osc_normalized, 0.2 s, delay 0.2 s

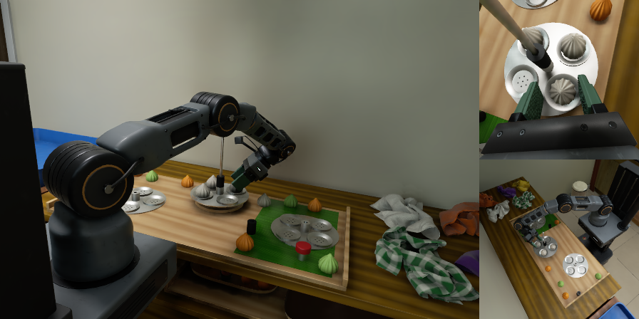R 587 -94 82, -28 65 -71, 92 39 -1, 57. Base. Camera -344 -404 466, 91 30 -30, 33 -94 7

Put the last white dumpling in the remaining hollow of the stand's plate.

[0.010, -0.155, 0.011, -0.001, 0.000, -0.222, -0.22, 0.000, 0.000, 0.000]
